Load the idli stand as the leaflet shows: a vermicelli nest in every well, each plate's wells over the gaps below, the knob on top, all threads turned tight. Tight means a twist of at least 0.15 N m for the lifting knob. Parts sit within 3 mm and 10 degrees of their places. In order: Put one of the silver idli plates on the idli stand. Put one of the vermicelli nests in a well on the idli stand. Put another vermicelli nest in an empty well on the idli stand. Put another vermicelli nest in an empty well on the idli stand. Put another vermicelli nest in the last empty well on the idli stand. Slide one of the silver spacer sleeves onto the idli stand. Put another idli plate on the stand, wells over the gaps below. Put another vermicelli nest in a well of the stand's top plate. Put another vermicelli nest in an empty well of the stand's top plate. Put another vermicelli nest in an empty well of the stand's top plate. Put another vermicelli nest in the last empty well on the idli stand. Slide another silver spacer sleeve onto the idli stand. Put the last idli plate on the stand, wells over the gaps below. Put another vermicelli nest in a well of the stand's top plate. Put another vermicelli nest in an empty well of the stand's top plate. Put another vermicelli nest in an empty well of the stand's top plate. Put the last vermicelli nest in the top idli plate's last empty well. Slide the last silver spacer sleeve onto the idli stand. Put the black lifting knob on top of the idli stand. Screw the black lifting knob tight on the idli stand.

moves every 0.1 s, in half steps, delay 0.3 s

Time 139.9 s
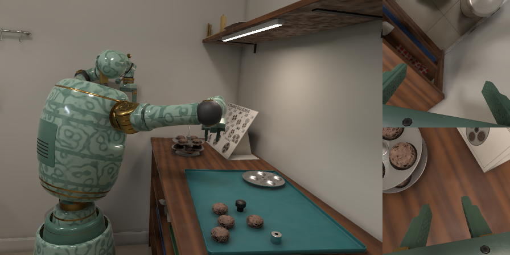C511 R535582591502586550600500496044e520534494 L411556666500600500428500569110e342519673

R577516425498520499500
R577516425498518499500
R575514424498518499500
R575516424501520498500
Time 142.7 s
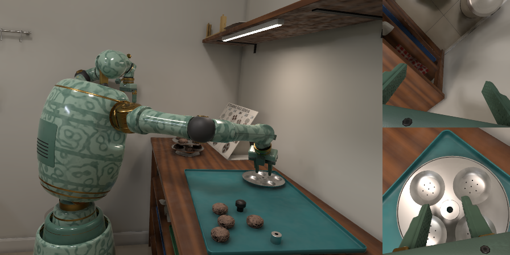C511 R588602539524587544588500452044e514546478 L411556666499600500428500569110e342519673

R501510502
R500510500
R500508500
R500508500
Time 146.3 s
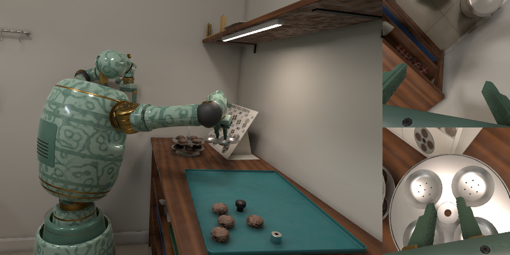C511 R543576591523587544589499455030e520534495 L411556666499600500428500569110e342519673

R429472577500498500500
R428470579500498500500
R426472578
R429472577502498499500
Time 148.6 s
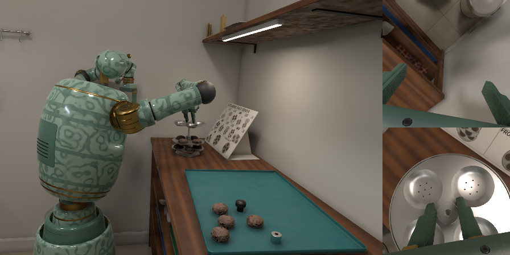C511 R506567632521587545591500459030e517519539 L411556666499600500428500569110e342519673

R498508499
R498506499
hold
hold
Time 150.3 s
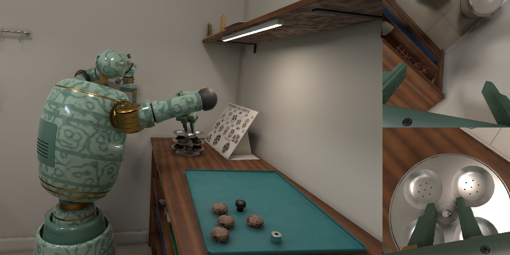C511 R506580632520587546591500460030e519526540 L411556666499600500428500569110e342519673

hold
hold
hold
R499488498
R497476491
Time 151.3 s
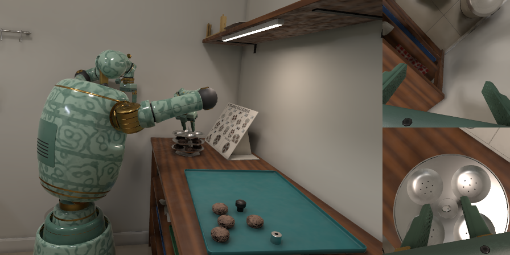C511 R504577630520587546592500460042e519525538 L411556666499600500428500569110e342519673

R517486390495504503500
R521494387493504502500
R524498386493504502500e489518390
R524502386493504504500
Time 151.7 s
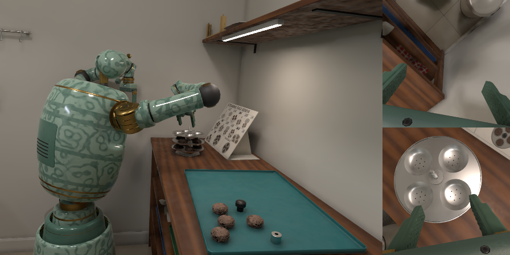C511 R502568611521587545591500458066e521521521 L411556666500600500428500569110e342519673

R524504386
R523510388493504502500
R523512388493504502500
R523514390493504504500
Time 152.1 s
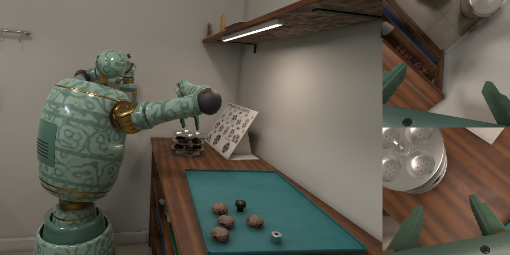C511 R507568588520589541590500456066e519526497 L411556666500600500428500569110e342519673

R523518390493504504500
R523520390493504502500
R523520388493504502500e432586429
R523522390493504502500
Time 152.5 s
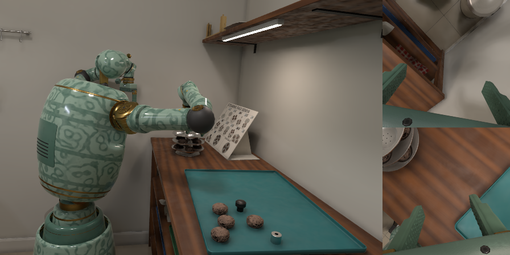C511 R512570564519590538589500454066e511539475 L411556666500600500428500569110e342519673

R523522390493504502500
R523522388493504504500
R523522388493504504500e417536456
R525522390493504502500e422524466
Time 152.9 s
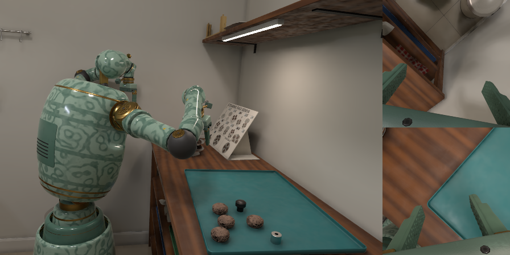C511 R517574542519592535588500452066e497557459 L411556666500600500428500569110e342519673

R525522389493504502500e424514469
R523522388493504502500e427500472
R523522388493504502500e432496475
R523522388493504502500e445488481
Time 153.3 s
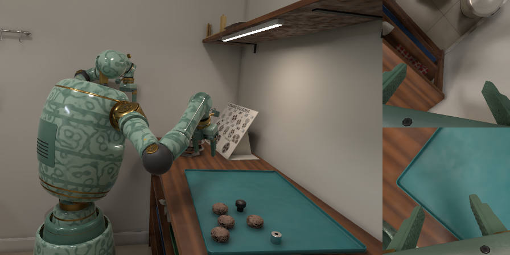C511 R522579519517593531587501450066e479566450 L411556666500600500428500569110e342519673

R523522388493504504500e453484484
R524522386e462482488
R523524388493504502500e471484491
R522530392493504502500
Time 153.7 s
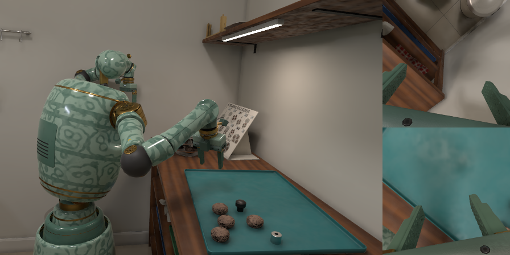C511 R527584496516595527585500448066e465566445 L411556666500600500428500569110e342519673

R520536399493504502500
R513544429
R508548461
R502534486e495516503
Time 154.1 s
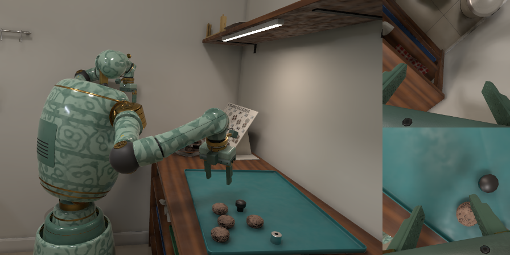C511 R532589473515596524584500446066e458562443 L411556666500600500428500569110e342519673

Re498508501
R499500498
hold
R501502498499500502500
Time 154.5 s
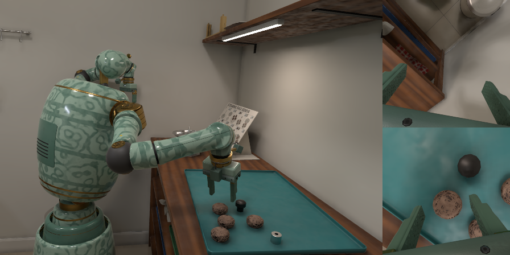C511 R534598463514596522584500445066e457563443 L411556666500600500428500569110e342519673

R498514499
R496526501
R496530499e493522504
R498526499e494522505
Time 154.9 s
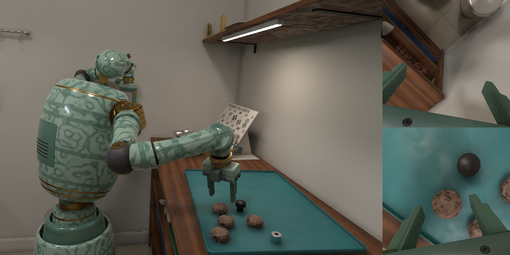C511 R534598463514597522584500445066e457563443 L411556666499600500428500569110e342519673

R498524499
R498522499
hold
hold
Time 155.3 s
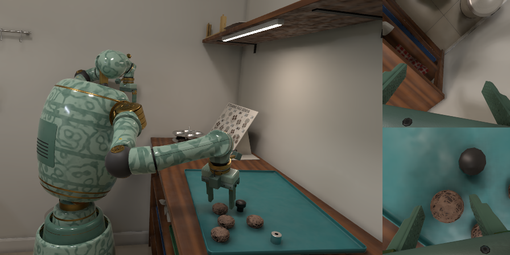C511 R533604463514597522584500445066e456567444 L411556666500600500428500569110e342519673

R500500500
R500500500500500500478
hold
hold
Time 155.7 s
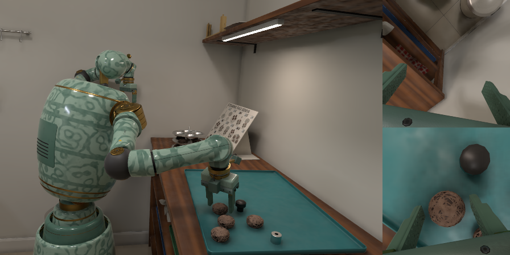C511 R533607463514597522584500445066e455568444 L411556666500600500428500569110e342519673

hold
hold
R498500499500500500497
hold
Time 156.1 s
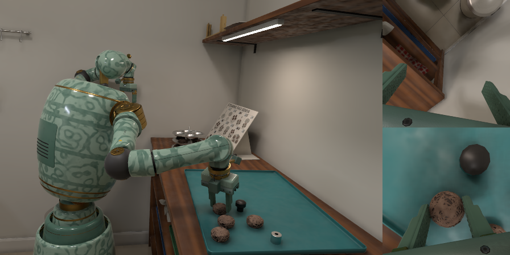C511 R533607463514597522584500445046e455568444 L411556666499600500428500569110e342519673

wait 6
R498474501
R498446508
R493432536e512476495
R486432567e517484499
R481450590e516496501
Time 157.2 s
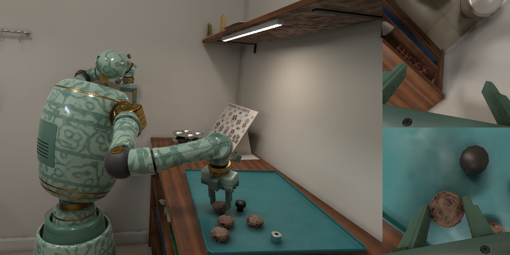C511 R533604463514597522583500445046e455567444 L411556666499600500428500569110e342519673

R479472604e525508506
R477480610500498500500e535514509
R475480611e545512511
R476480614e556508515
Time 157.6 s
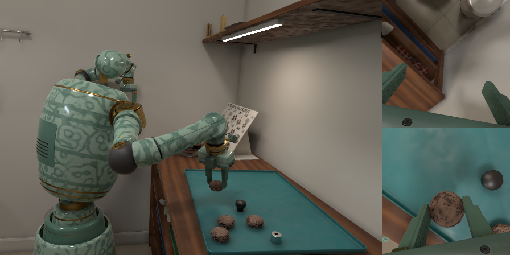C511 R530592478514597521583500445046e458563443 L411556666499600500428500569110e342519673

R477482612e567502520
R477480612e576498525
R475480611502498499500
R477480612
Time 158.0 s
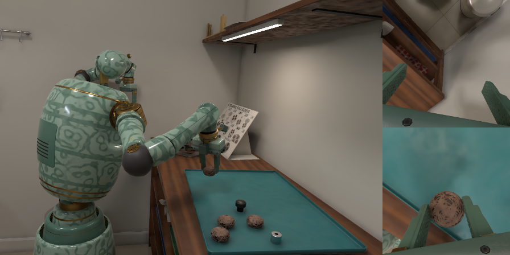C511 R525588502514597521584500445046e467565446 L411556666499600500428500569110e342519673

R477480612
R477480612
R475480611502498501500
R474480613
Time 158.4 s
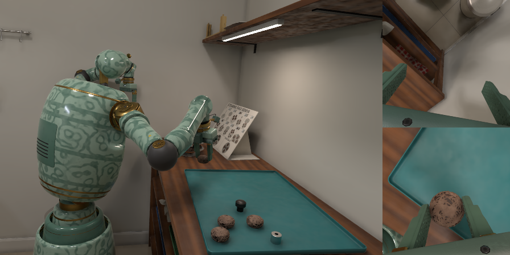C511 R520584525514597521584499446046e485562452 L411556666499600500428500569110e342518673

R475482611
R477482612
R477480612e555416600
R476480614
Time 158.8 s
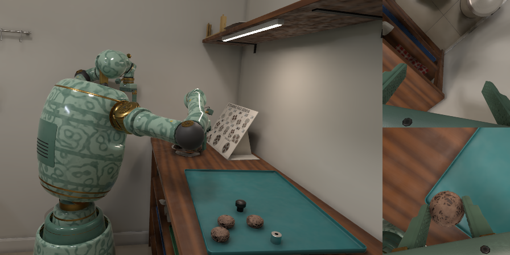C511 R515580548514597521585499447046e504549466 L411556666499600500428499569110e342518673

R477480612502498499500
R474480613
R475480611
R477480612
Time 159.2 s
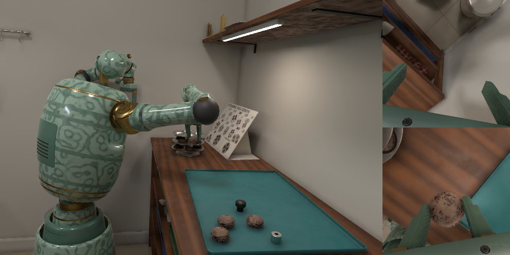C511 R510576572514597521585499447046e517531487 L411556666499600500428499569110e342519673

R476480614504498501500e497468612
R476480614e487468611
R477480612
R477480612
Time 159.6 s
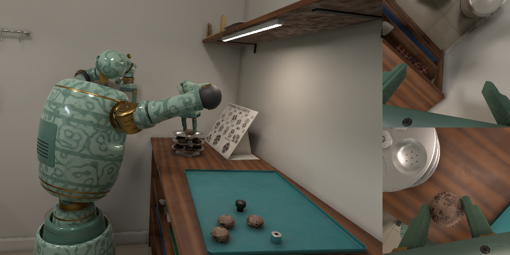C511 R505572595514597521585499448046e520521513 L411556666499600500428499569110e342519673

R477482612
R476486614502498499500
R478492608
R481510582
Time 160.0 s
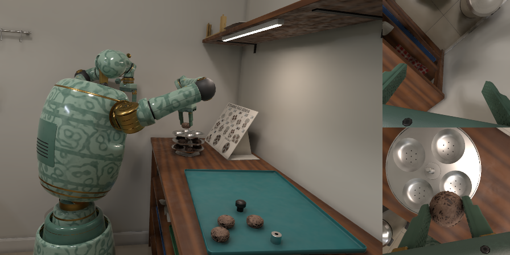C511 R500568619513597521585500448046e517516536 L411556666499600500428499569110e342518673

R489526549
R497522522
hold
hold
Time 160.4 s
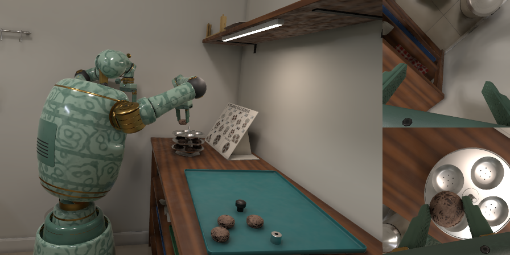C511 R495569638513597521586500449046e508516556 L411556666499600500428500569110e342518673

hold
hold
R514510508
R526520516
R530526517
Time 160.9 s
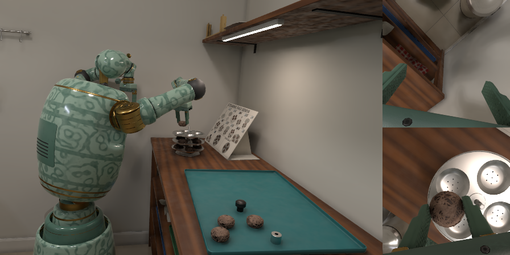C511 R495571640513597522586500449046e508518559 L411556666500600500428500569110e342518673

R527528514
R516526509
R507522504
R500520500
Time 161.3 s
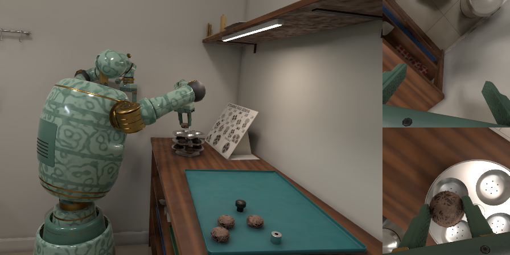C511 R500574643513597522586500449046e508521560 L411556666499600500428500569110e342518673

R500518500501500498510
R500512500
hold
hold
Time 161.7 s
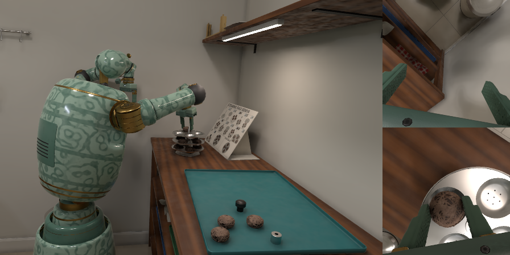C511 R502580644513597522586500449046e508524561 L411556666499600500428500569110e342518673

R499498498
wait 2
R501472498
R500446492500500500510
R505442464
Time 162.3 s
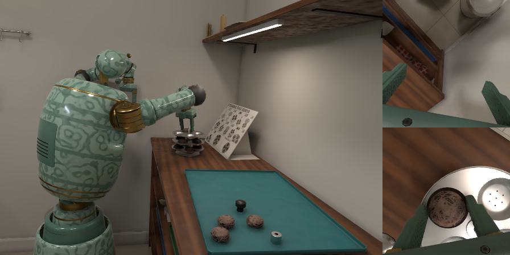C511 R502581644514597522586500449056e509525562 L411556666499600500428500569110e342518673

R511454428
R517478403499500502500
R518498391
R517510388
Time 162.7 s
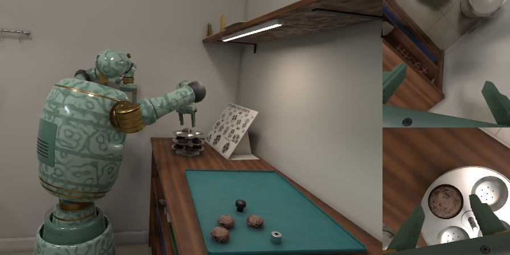C511 R503573641514597522586500449066e509520558 L411556666500600500428500569110e342518673

R518512386
R518512384
R518512386498502501500
R518512386
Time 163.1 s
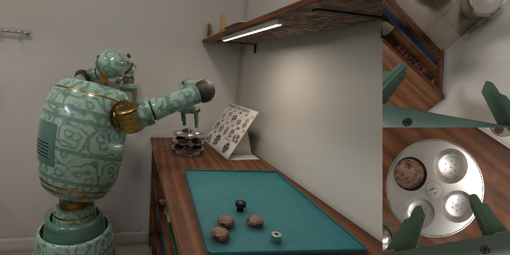C511 R506571620513596523586500449066e517518538 L411556666500600500428500569110e342518673

R518512386
R518512386
R518512386
R518512384498502499500
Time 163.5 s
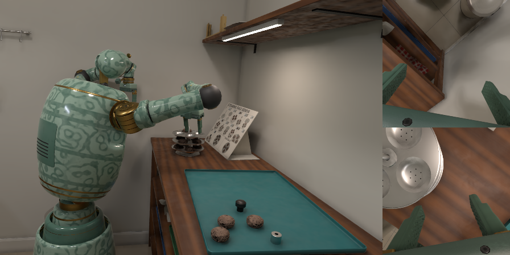C511 R510574596513596523586500448066e521522514 L411556666500600500428500569110e342518673

R518512384
R518512384
R517512388
R518512386498502501500
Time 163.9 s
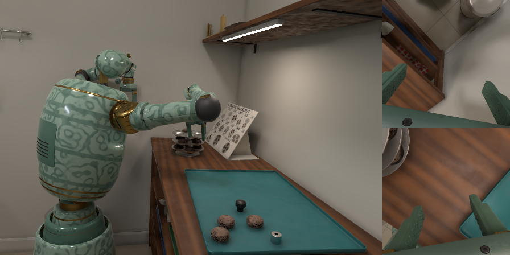C511 R514576572514596523585500448066e517531489 L411556666500600500428500569110e342518673

R518512386e429590422
R518512386e425586436
R517512388
R518512386
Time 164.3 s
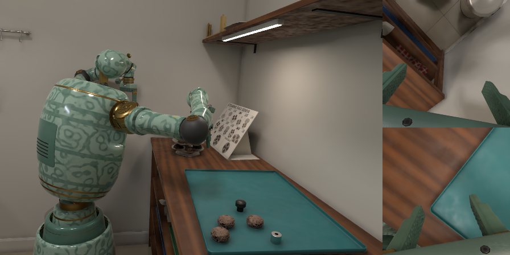C511 R518579549514596523585500447066e506547467 L411556666500600500428500569110e342518673

R518512386
R518512384498502499500e414520459
R520512385e420516467
R520512385e428506474
